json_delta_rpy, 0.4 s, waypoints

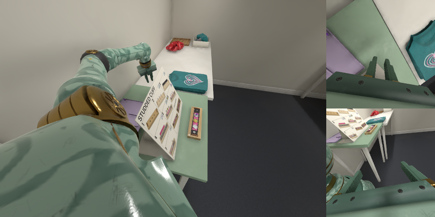R 276 -215 70, 42 81 -42, 89 -45 3, 110. L 386 736 143, 19 15 -97, 98 -5 18, 22. Base. Head 60 45. Camera 109 71 570, 35 62 -70, 87 -50 0

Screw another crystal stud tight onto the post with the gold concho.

{"right": {"position": {"x": -0.2, "y": -0.3, "z": 0.0}}, "left": {"position": {"x": -107.0, "y": -88.5, "z": -56.1}, "rotation": {"roll": -6.7, "pitch": 3.8, "yaw": 19.7}}, "base": {"forward": 0.1, "left": -0.1, "turn_left": -0.1}}
